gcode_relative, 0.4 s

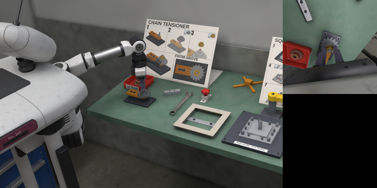R 769 138 83, 0 0 -100, -73 -68 -1, 25. Base. Camera -322 -1034 1000, 58 63 -51, 68 -72 -12

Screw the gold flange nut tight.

G91 G1 X-0.3 Y0.3 Z0.0 A0.0 B-0.4 C46.0 S24.5
